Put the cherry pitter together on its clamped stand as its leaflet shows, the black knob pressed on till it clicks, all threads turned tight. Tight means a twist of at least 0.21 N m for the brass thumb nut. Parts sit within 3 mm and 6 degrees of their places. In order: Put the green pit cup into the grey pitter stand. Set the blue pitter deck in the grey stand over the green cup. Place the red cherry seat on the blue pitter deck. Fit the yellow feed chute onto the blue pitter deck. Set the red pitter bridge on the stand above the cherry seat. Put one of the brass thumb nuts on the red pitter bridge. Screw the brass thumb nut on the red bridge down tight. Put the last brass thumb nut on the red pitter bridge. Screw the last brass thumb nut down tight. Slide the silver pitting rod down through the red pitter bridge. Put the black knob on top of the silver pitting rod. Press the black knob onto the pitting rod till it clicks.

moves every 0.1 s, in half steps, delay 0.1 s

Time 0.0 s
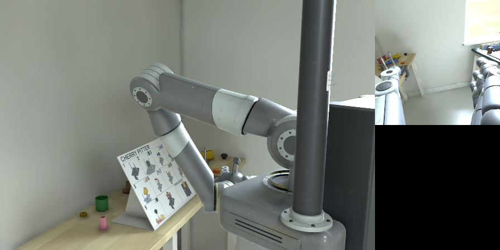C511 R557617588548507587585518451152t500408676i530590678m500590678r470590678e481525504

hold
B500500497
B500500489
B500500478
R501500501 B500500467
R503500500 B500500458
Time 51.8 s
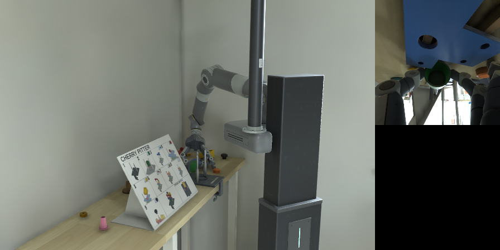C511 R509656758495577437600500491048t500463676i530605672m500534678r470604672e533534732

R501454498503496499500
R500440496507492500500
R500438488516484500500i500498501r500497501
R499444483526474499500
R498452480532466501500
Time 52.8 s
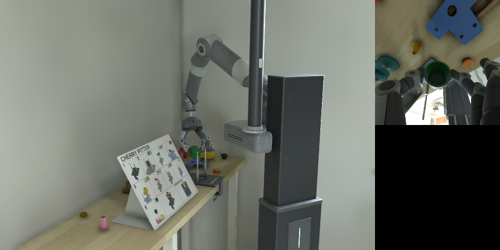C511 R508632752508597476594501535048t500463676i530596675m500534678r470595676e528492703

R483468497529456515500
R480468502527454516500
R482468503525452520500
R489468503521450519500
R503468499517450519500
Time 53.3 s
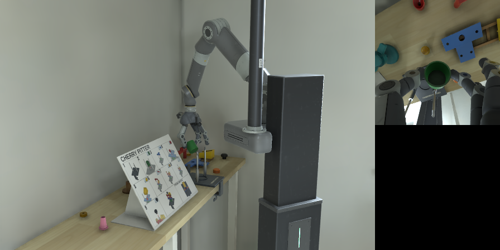C511 R503624752495600504569500573048t500463676i530594676m500534678r470595676e538478694

R517470491511450521500
R529472482509450520500
R540476472507454516500e585468506
R544478466503458514500e573474499
R541482459501458514500e567478498
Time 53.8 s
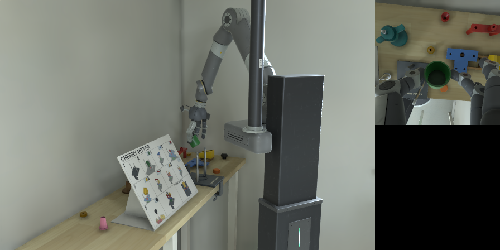C511 R509616748476597508528499596048t500463676i530594676m500534678r470595676e561468695

R539486451501458514500e564482498
R538488444498458515500e564484498
R529490431497456517500e560490501
R515494416496454519500e555494505
R506502413493456524500e549504520
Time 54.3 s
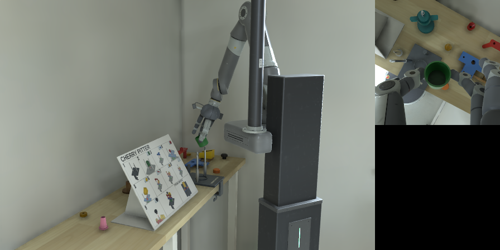C511 R518612731461592495486500599048t500463676i530594676m500535678r470595676e578464695

R499508423490460529500e549518543
R497512447485468533500e556536571
R500518477483478536500
R504530498481486535500
R506546510484492530500
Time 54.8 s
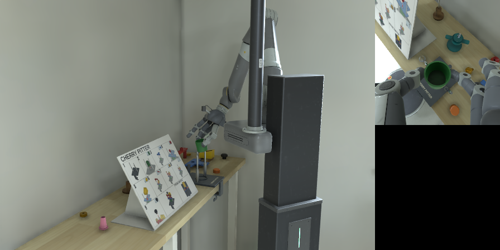C511 R518615716441576472457500590048t500463676i530594676m500534678r470595676e594475714

R504554512488496521500
R503552507
R502548501499500502500
R499544497
R500542500
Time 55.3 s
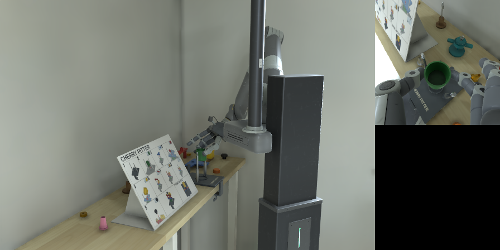C511 R518629717433565465454501589048t500463676i530594676m500534678r470595676e602494731

R502538501
R500528500
hold
R500502500
hold
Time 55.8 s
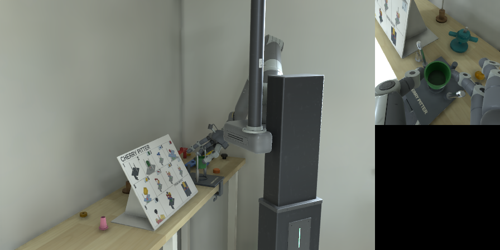C511 R518636717433565465454501589048t500463676i530594676m500534678r470595676e603500735

hold
R501514498
R501530498
R501538498
R501540498
R501536498
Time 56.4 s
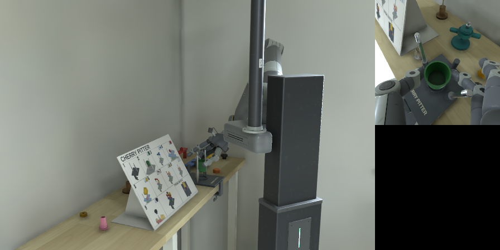C511 R519643717433565465454501589048t500463676i530594676m500534678r470595676e605508739

R500530500
R499522502
R500516500
R500512500
R500512500
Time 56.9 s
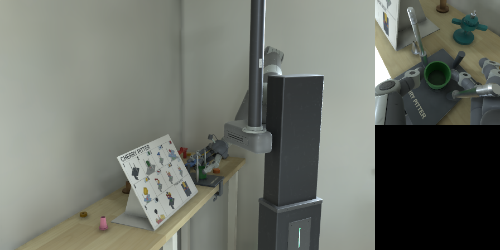C511 R519650717433565465454501589048t500463676i530594676m500534678r470595676e605515742

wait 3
Rt500509498m500486497
R502500501t500503499m500495499
Rt500499500m500501500
Rt500498500m500502500
Rt500497500m500503500
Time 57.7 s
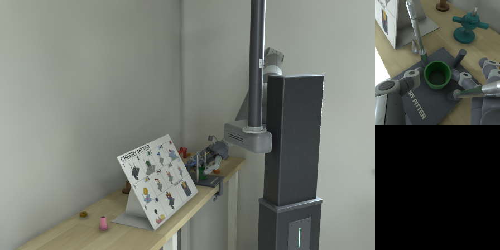C511 R519651717433565465454501589053t500461676i530594676m500537678r470595676e606515742

Rt500496500m500504500
Rt500492500i500515492m500508500r500514493
Rt500494500i500517491m500506500r500520489
Ri500517490r500522486
R500496500t500496500i500516489m500503500r500515489
R500482500t500489500i500514490m500511500r500511491
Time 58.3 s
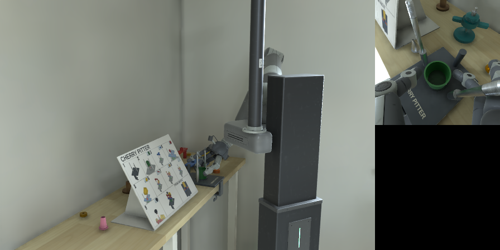C511 R519650717433565465454501589067t500454676i530614666m500544678r470617663e606515742

R500464500t500481500i500510492m500519500
R498454499t500475500i500505496m500525500r500504496
R498448499499500502500t500477500i500503497m500525500r500502498
R500448500t500482500e489444472
R501448498t500487500
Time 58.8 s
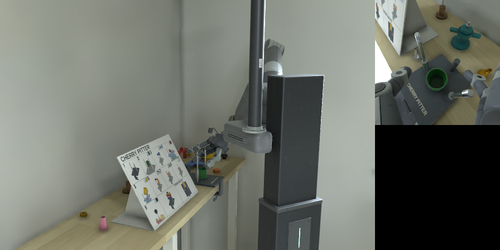C511 R519638717433565465455501589125t500426676i530622659m500575678r470624657e604502736

R498446499r500501500
R499446502501502498500t500497500
R503450511503508490500
R507454520508514484500
R507472532510522476500
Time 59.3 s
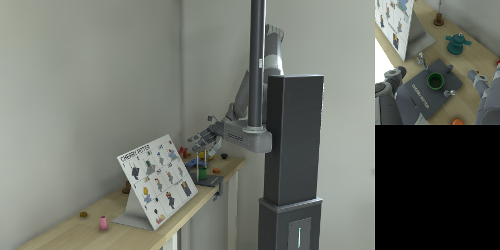C511 R519623720436571472460501592134t500420676i530622659m500577678r470625657e599483722

R507490539510530471500
R505504543510532468500
R503510541509534466500
R500512539505536468500
R496512535503538472500e433484472
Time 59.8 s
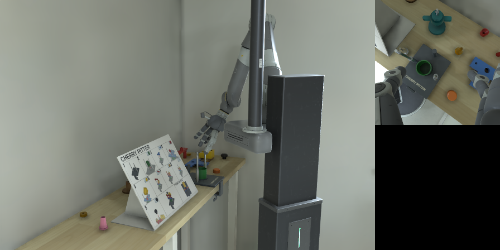C511 R521624731455589495492501600134t500420676i530622659m500577678r470625657e583472710

R491512534502542478500e436492478
R488512532500546481500e438498484
R485514533499550486500e437502485
R486516538499558490500e435508487
R491518543498562492500e434510486
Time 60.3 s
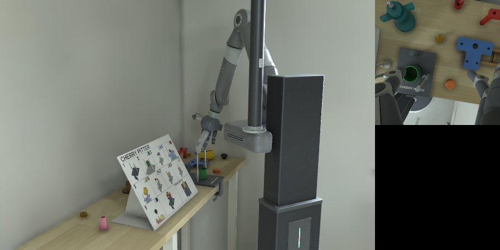C511 R518628741471595511539501592134t500420676i530622659m500577678r470625657e566472705

R497516547499560495500
R500516547499556495500
R499514544499554495500e415518470
R496512542499552495500e416524469
R495512539498548496500e416530469
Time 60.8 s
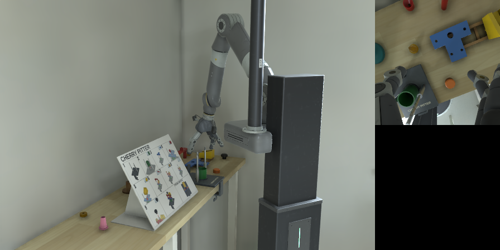C511 R518632754484597520581501559134t500420676i530622659m500577678r470625657e545477699

R494512541493552496500e411538466
R493510543491556495500e406550463
R491508543490560494500e407560465
R489508545487562495500e416570478
R493510547483562497500e434574501
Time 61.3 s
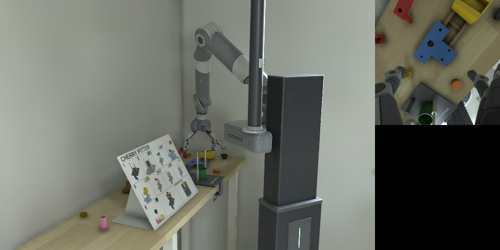C511 R516635766499599515600500507134t500420676i530622659m500577678r470625657e521491691

R493514547481562500500
R494526541482554503500
R497540533485544505500
R499544521491528504500
R500540507
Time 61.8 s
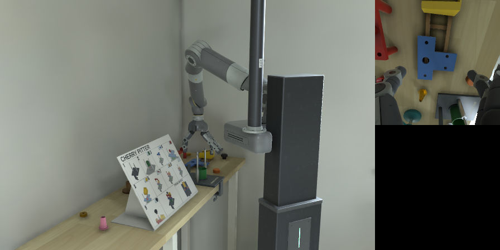C511 R515643775501600500592499462134t500420676i530622659m500577678r470625657e513510701

R500526500
R500508500502500501500
R500500500
hold
hold
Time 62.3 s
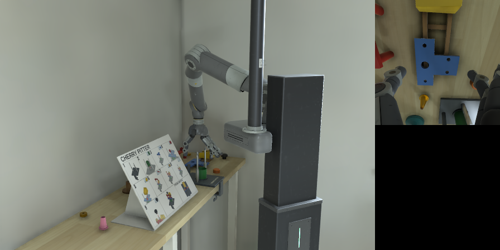C511 R515647775500600500592500461134t500420676i530622659m500577678r470625657e513512702

R500508500
R501522503
R501534503500498500500
R500542500
R500538500
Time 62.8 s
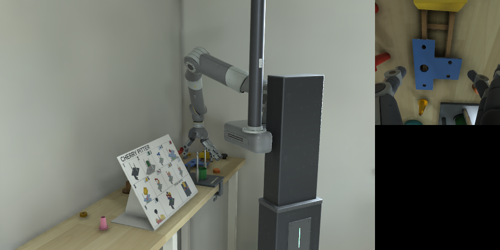C511 R515654776500600500592500462134t500420676i530622659m500577678r470625657e512516704

R500528500
R500516500
hold
hold
Rt500503500i500502498m500499500
Rt500511500m500490500
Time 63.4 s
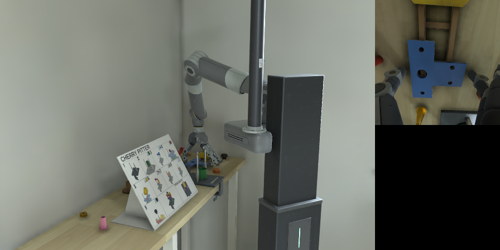C511 R515658776500600500592500462134t500420676i530622659m500577678r470625657e512519706

Rt500513500m500489500
Ri500503497m500489500
Rt500506500m500490500
Rt500504500m500495500
Rt500498501i500503497m500493501r500499501
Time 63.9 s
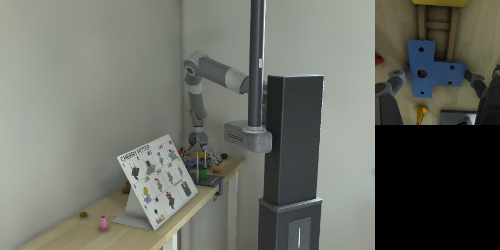C511 R515658776500600500592500462111t500431676i530621661m500565678r470625657e512519706

Rt500506502i500499500m500481501r500496504
Rt500515502i500496503m500469499r500492507
Rt500518501i500494505r500491507
Rt500524500i500495504m500468497r500492507
Ri500496503r500492506
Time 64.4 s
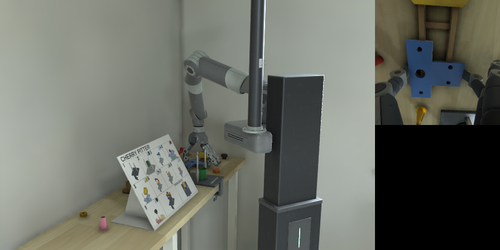C511 R515658776500600500592500462108t500430677i530612667m500561679r470615665e512519706

Rr500492505
Rt500522500i500497502m500467497r500492505
R500486500
R500466500r500493504
R498444492500486500500
